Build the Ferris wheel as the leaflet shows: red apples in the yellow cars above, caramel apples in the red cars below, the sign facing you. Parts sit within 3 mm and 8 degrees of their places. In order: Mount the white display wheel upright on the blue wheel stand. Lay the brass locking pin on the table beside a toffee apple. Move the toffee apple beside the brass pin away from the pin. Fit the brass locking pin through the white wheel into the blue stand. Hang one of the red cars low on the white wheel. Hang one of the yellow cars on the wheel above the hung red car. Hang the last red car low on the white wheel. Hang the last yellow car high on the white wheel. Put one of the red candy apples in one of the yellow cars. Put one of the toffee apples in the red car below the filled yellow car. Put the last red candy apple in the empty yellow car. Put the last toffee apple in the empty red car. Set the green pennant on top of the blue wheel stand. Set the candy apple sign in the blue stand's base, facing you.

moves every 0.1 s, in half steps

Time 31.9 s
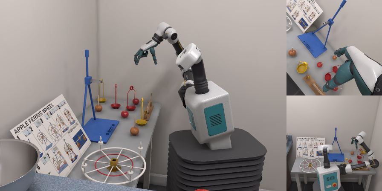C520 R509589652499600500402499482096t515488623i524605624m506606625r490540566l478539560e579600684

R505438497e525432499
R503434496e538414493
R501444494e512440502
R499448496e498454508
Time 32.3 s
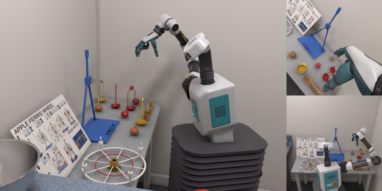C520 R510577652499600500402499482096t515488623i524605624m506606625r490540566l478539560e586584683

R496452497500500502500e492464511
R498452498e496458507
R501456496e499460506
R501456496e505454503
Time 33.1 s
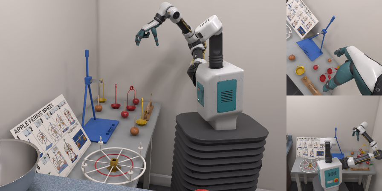C520 R509560652499600500402499482096t515488623i524605624m506606625r490540566l478539560e589563684

R497464495e481476513
R497474495e462502519
R495488495e469514514
hold
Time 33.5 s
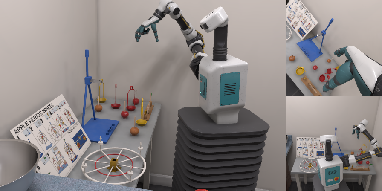C520 R509556652500600500402500482096t515488623i524605624m506606625r490540566l478539560e585560686

hold
hold
hold
B499501500
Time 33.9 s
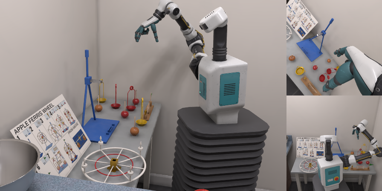C520 R509556652500600500402500482096t515488623i524605624m506606625r490540566l478539560e586560686

B495505503
B487513509
B479522515
R510488490 B471530520
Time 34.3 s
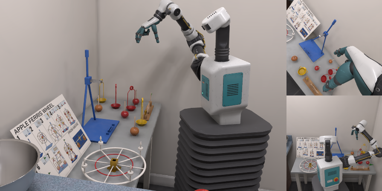C520 R511557646500600499402500480096t515488623i524605624m506606625r490540566l478539560e589559681

B465536523
B461540526
B459542528
B460540527
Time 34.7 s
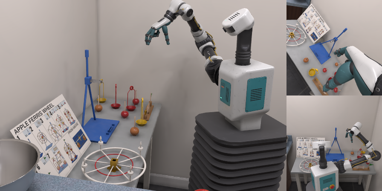C520 R525556626500600500404500473096t515488623i524605624m506606625r490540566l478539560e599560667

B463538525
B467534522
B474527518
B481519513
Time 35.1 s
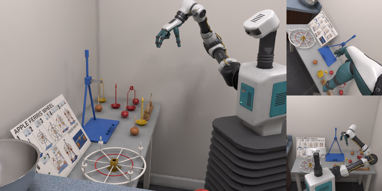C520 R538556609499600500406499466096t515488623i524605624m506606625r490540566l478539560e608561656

B490510507
hold
hold
hold
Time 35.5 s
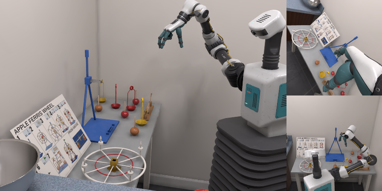C520 R539556607500600500406500465096t515488623i524605624m506606625r490540566l478539560e609561654

hold
hold
hold
hold
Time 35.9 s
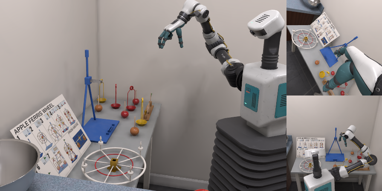C520 R540556607500600500406500465096t515488623i524605624m506606625r490540566l478539560e610560654

hold
hold
R499496494502498500500
R500500492502492500500
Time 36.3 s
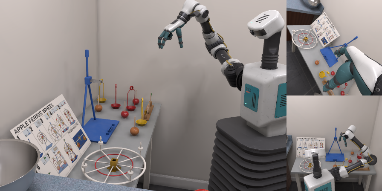C520 R540556607500600500406500465096t515488623i524605624m506606625r490540566l478539560e610560654

R496504489504484499500
R491510486506476499500
R489514482508468500500
R488520477508458502500
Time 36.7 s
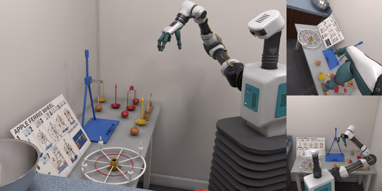C520 R539559605500600504414502450096t515488623i524605624m506606625r490540566l478539560e607562654

R485524475508450502500
R482528470509444504500
R482530466509440506500e447540491
R483530462508434510500e437550487
